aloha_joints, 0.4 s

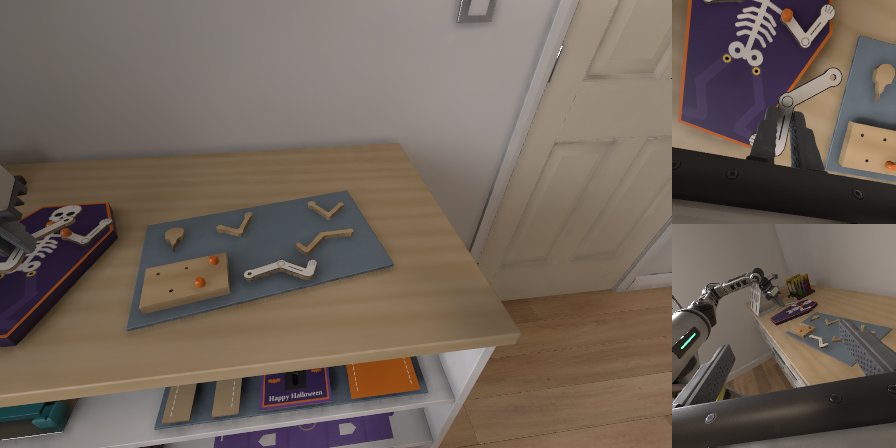R joints 34 48 8 102 -45 88 -35, 385 -233 314, 3 100 -7, 99 -4 -11, 110. L joints 68 106 -65 119 -97 77 46, 340 496 116, 30 17 -94, 50 -87 0, 14. Torso joints 378. Camera 124 18 403, 76 17 -63, 21 -98 0
[1.195, 1.843, -1.127, 2.075, -1.696, 1.347, 0.807, 0.13, 0.602, 0.841, 0.136, 1.788, -0.793, 1.531, -0.608, 1.00, 0.378]

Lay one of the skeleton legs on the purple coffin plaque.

[1.151, 2.009, -1.276, 1.945, -1.660, 1.146, 0.695, 0.00, 0.601, 0.841, 0.135, 1.788, -0.793, 1.531, -0.608, 1.00, 0.378]
